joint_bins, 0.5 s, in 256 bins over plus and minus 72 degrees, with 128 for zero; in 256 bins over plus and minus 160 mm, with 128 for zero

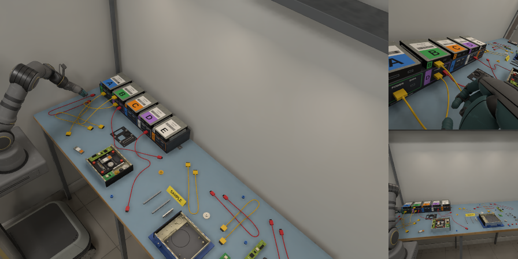R joints 1 37 46 103 100 -70 -15, 517 173 103, 45 16 -88, 30 -95 -2, 9, tips 15 24 91, 15 55 92, 6 36 62. Torso joints 563. Base. Camera -26 -1078 1203, 54 45 -72, 71 -70 10

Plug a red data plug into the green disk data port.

120 138 122 128 116 129 137 29 128 128 128 128 128 128 128 128 128 128 128 128 128
